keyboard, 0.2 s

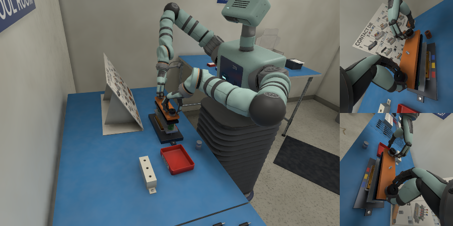R -8 464 912, 0 100 1, -19 1 -98, 34, tips 13 16 104, 20 63 105, 5 63 105. L 47 466 760, 0 100 0, 92 -1 -39, 36, tips 13 -15 105, 20 -63 105, 5 -64 106. Base. Camera 619, 4 53 85, 100 -7 0

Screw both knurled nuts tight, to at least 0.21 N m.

R> q13 x1 L> d1 q14 x1
